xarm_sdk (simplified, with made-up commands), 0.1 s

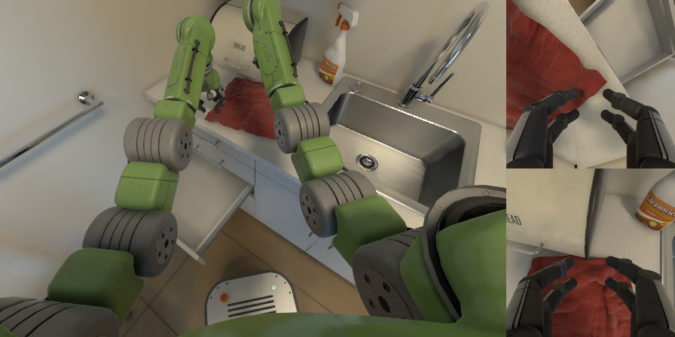R 801 -208 1045, 49 -28 -83, -50 -86 0, 44, tips 19 -30 147, 18 30 147, -18 30 147, -18 -30 147. L 720 38 971, 19 3 -98, -13 99 0, 34, tips 18 25 146, 18 -25 146, -18 -25 147, -18 24 147. Camera 105 -13 1467, 53 -9 -84, -17 -98 0
right.set_servo_cartesian([801.3, -208.4, 1044.9, 180.0, -34.2, -30.3])
right.set_gripper_position(299)
right.move_thumb(18.7, -30.3, 146.9)
right.move_index(18.4, 30.0, 146.9)
right.move_middle(-18.4, 30.3, 146.5)
right.move_ring(-18.4, -29.8, 146.8)
left.set_servo_cartesian([719.7, 37.6, 971.1, 179.8, 11.2, -172.7])
left.set_gripper_position(229)
left.move_thumb(18.4, 25.2, 146.4)
left.move_index(18.4, -24.8, 146.2)
left.move_middle(-18.4, -25.0, 146.5)
left.move_ring(-18.4, 24.5, 146.7)

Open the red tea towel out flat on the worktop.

right.set_servo_cartesian([801.1, -208.1, 1045.0, 180.0, -34.2, -30.3])
right.set_gripper_position(296)
right.move_thumb(18.7, -30.4, 146.9)
right.move_index(18.4, 30.1, 146.8)
right.move_middle(-18.4, 30.6, 147.0)
right.move_ring(-18.4, -30.4, 146.7)
left.set_servo_cartesian([723.8, 38.5, 968.2, 179.9, 11.4, -170.6])
left.set_gripper_position(232)
left.move_thumb(18.4, 24.6, 146.5)
left.move_index(18.4, -25.2, 146.2)
left.move_middle(-18.4, -24.8, 146.2)
left.move_ring(-18.4, 25.0, 146.4)
